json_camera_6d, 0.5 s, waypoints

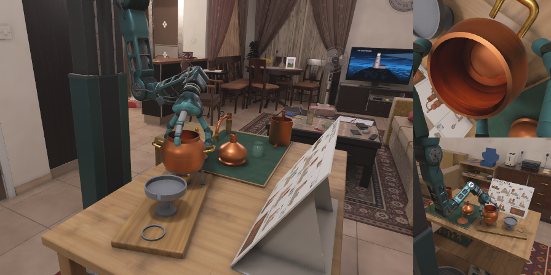R -70 18 864, -11 99 -6, 16 8 98, 142, tips 0 -79 152, 69 40 152, -69 40 152. Base. Camera 453, 4 -94 -33
{"arm": {"position": [-0.070, 0.018, 0.864], "rotation": [-0.981, -0.098, 0.170, 0.163, 0.075, 0.984], "gripper": 0.142, "thumb": [0.000, -0.079, 0.152], "index": [0.069, 0.040, 0.152], "middle": [-0.069, 0.040, 0.152]}, "base": [0.000, 0.000, 0.000]}

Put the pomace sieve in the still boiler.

{"arm": {"position": [-0.068, -0.036, 0.867], "rotation": [-0.981, -0.098, 0.169, 0.162, 0.077, 0.984], "gripper": 0.114, "thumb": [0.000, -0.078, 0.152], "index": [0.049, 0.029, 0.152], "middle": [-0.049, 0.029, 0.152]}, "base": [0.000, 0.000, 0.000]}
